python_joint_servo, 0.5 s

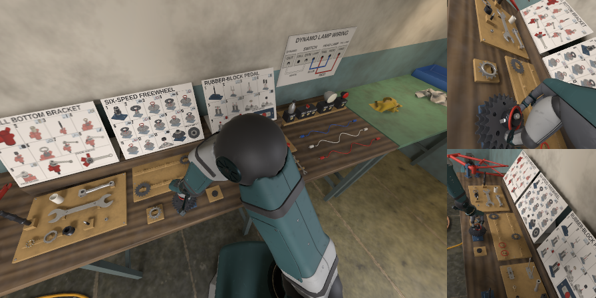R joints -54 29 128 -13 -13, 336 389 85, 10 -9 -99, 44 90 -4, 28, tips 15 15 124, 15 71 126, 7 45 65. Torso joints 669. Base. Camera 17 181 796, 64 7 -77, 10 -99 0
arm.servo_j([-0.940, 0.512, 2.233, -0.225, -0.222])
arm.gripper.move(0.028)
arm.move_thumb(0.015, 0.015, 0.124)
arm.move_index(0.015, 0.071, 0.126)
arm.move_middle(0.007, 0.045, 0.065)
torso.move(0.669)
base.move(0.000, 0.000, 0.000)

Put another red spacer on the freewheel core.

arm.servo_j([-0.965, 0.510, 2.264, -0.306, -0.490])
arm.gripper.move(0.012)
arm.move_thumb(0.015, 0.022, 0.124)
arm.move_index(0.016, 0.063, 0.124)
